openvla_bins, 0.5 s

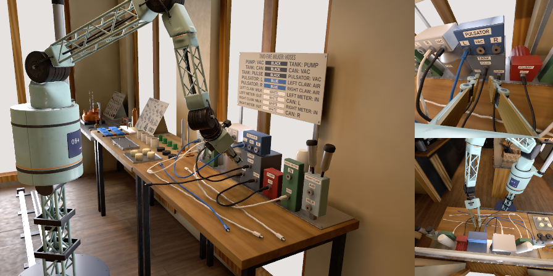R 130 95 1590, 45 50 74, 55 50 -67, 28. Base. Camera 639, 2 -97 -24

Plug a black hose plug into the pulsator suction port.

68 90 78 118 58 106 40 128 128 128
